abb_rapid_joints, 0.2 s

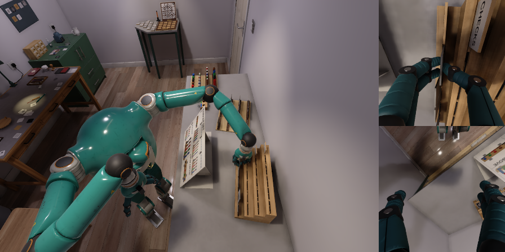R joints 104 57 -51 112 115 -110 -5, 352 -119 366, 0 0 -100, 0 100 0, 126, tips 0 -75 146, 12 74 147, -12 74 147. L joints 96 66 -107 73 -68 66 47, 530 375 76, -5 -1 -100, 89 46 -5, 0, tips 0 7 144, 12 -7 146, -12 -7 146. Torso joints 478. Base. Camera 686 -172 1041, -45 48 -76, 79 61 -8
T_ROB_R: MoveAbsJ [104.3,57.0,-50.5,112.0,115.1,-110.1,-4.7], vmax, fine, tool0;
T_ROB_R: g_MoveTo 126.1;
T_ROB_R: Set_thumb [0.0,-74.9,145.6];
T_ROB_R: Set_index [11.5,73.6,146.7];
T_ROB_R: Set_middle [-11.5,73.6,146.7];
T_ROB_L: MoveAbsJ [95.7,65.9,-107.0,72.9,-67.5,66.4,46.8], vmax, fine, tool0;
T_ROB_L: g_MoveTo 0.0;
T_ROB_L: Set_thumb [0.0,7.0,144.1];
T_ROB_L: Set_index [11.5,-6.7,146.2];
T_ROB_L: Set_middle [-11.5,-6.7,145.6];
Set_torso [477.7];
Set_base [0.0,0.0,0.0];

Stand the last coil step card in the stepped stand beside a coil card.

T_ROB_L: MoveAbsJ [95.6,65.8,-107.0,72.8,-67.5,66.4,46.9], vmax, fine, tool0;
T_ROB_L: Set_thumb [0.0,7.1,144.1];
Set_base [-0.1,-0.1,0.0];
